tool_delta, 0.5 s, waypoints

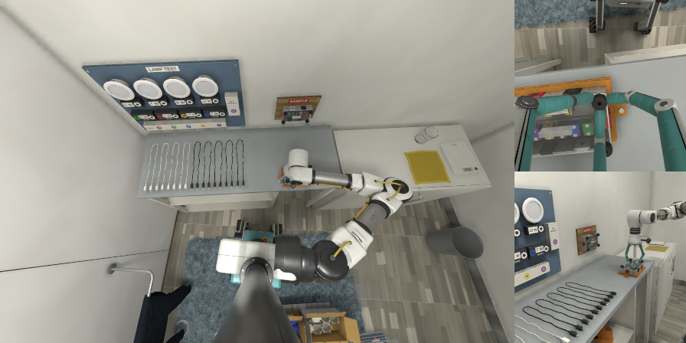R 166 988 305, 0 100 0, -83 0 56, 16, tips 0 -16 198, 11 8 199, -12 6 199. Base. Camera 1043, 0 94 34, 100 0 0

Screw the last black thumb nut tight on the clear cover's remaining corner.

R499499500500500652486t500513496i479488491m519489492
